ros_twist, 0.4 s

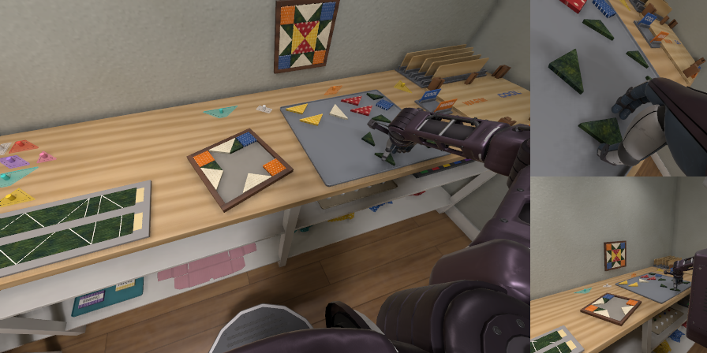R 468 -558 23, 0 0 -100, 43 -90 0, 42, tips 13 12 104, 20 67 106, 6 67 105, -9 33 56, -18 33 50. Base. Head -17 52. Camera 123 -26 517, 59 -18 -78, -29 -96 0

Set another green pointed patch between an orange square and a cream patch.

twist: {linear: {x: -0.002, y: -0.001, z: -0.008}, angular: {x: 0.00, y: 0.00, z: 0.00}}
gripper: {position: 0.031}
thumb: {thumb_x: -0.002, thumb_y: 0.013, thumb_z: 0.000}
index: {index_x: 0.000, index_y: -0.017, index_z: 0.000}
middle: {middle_x: 0.002, middle_y: -0.013, middle_z: -0.001}
ring: {ring_x: 0.000, ring_y: 0.000, ring_z: 0.000}
little: {little_x: 0.000, little_y: 0.000, little_z: 0.000}
cmd_vel: {linear: {x: 0.000, y: 0.000}, angular: {z: 0.000}}
head: {pan: 0.00, tilt: 0.00}
